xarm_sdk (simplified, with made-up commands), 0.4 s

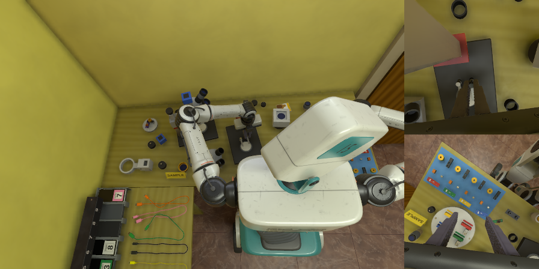R 339 -280 188, 0 0 -100, -43 90 0, 68. L 447 105 64, 0 0 -100, 20 -98 0, 10. Base. Camera -135 156 1240, 45 15 -88, 2 -99 -16
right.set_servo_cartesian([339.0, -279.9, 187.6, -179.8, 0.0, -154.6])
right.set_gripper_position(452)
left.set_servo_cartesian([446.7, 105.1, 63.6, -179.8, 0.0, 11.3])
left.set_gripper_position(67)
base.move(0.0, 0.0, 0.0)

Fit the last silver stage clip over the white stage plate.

left.set_servo_cartesian([446.1, 104.3, 52.3, -179.9, 0.0, 11.3])
left.set_gripper_position(2)
